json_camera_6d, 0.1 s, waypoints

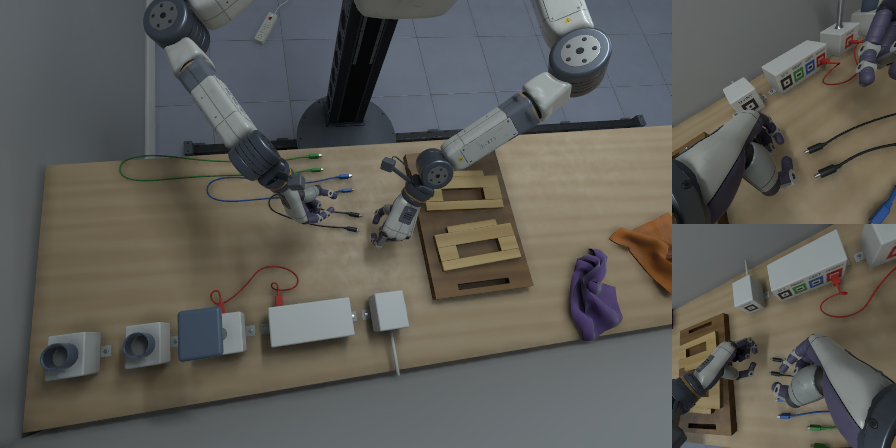R -12 -47 825, 74 -12 66, -18 91 37, 8, tips 15 30 124, 15 63 125, 6 44 74, -10 40 66, -22 39 60. L 94 14 926, -46 21 86, 16 -94 31, 11, tips 18 -28 107, 18 -65 108, 6 -43 75, -10 -40 66, -21 -39 60. Base. Camera 907, 13 -29 -95
{"right": {"position": [-0.012, -0.047, 0.825], "rotation": [0.643, 0.394, -0.657, -0.179, 0.911, 0.371], "gripper": 0.008, "thumb": [0.015, 0.030, 0.124], "index": [0.015, 0.063, 0.125], "middle": [0.006, 0.044, 0.074], "ring": [-0.010, 0.040, 0.066], "little": [-0.022, 0.039, 0.060]}, "left": {"position": [0.094, 0.014, 0.926], "rotation": [-0.876, -0.280, -0.392, 0.159, -0.936, 0.314], "gripper": 0.011, "thumb": [0.018, -0.028, 0.107], "index": [0.018, -0.065, 0.108], "middle": [0.006, -0.043, 0.075], "ring": [-0.010, -0.040, 0.066], "little": [-0.021, -0.039, 0.060]}, "base": [0.000, 0.000, 0.000]}

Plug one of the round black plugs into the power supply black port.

{"right": {"position": [-0.012, -0.046, 0.825], "rotation": [0.637, 0.401, -0.659, -0.193, 0.910, 0.367], "gripper": 0.009, "thumb": [0.016, 0.030, 0.124], "index": [0.015, 0.064, 0.125], "middle": [0.006, 0.044, 0.074], "ring": [-0.010, 0.040, 0.066], "little": [-0.021, 0.039, 0.060]}, "left": {"position": [0.066, 0.016, 0.937], "rotation": [-0.875, -0.280, -0.394, 0.158, -0.936, 0.313], "gripper": 0.010, "thumb": [0.017, -0.029, 0.106], "index": [0.018, -0.065, 0.108], "middle": [0.006, -0.044, 0.074], "ring": [-0.010, -0.040, 0.066], "little": [-0.020, -0.039, 0.060]}, "base": [0.000, 0.000, 0.000]}
